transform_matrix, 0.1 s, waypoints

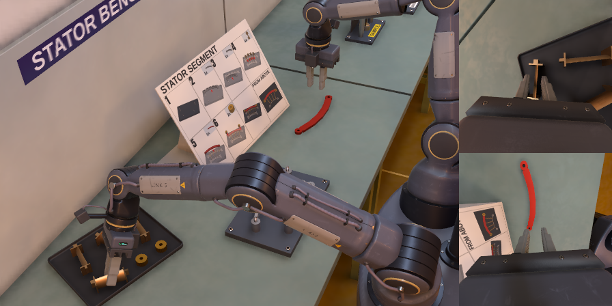R 442 -318 150, 0 0 -100, -100 8 0, 24. L 653 407 27, 5 50 -87, 72 -62 -31, 24. Base. Camera -8 985 1039, 38 -67 -64, -89 -45 -6
right matrix: -0.078 -0.997 -0.002 0.442 -0.997 0.078 0.001 -0.318 0.000 0.002 -1.000 0.150; gripper: 0.024
left matrix: 0.689 0.723 0.048 0.653 0.611 -0.616 0.497 0.407 0.389 -0.314 -0.866 0.027; gripper: 0.024
base: 0.000 0.000 0.000

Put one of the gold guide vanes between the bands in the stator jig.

right matrix: -0.081 -0.997 0.000 0.441 -0.997 0.081 0.008 -0.318 -0.008 0.001 -1.000 0.151
left matrix: 0.695 0.717 0.054 0.653 0.608 -0.626 0.489 0.407 0.384 -0.307 -0.871 0.028; gripper: 0.003
base: 0.001 0.001 0.000
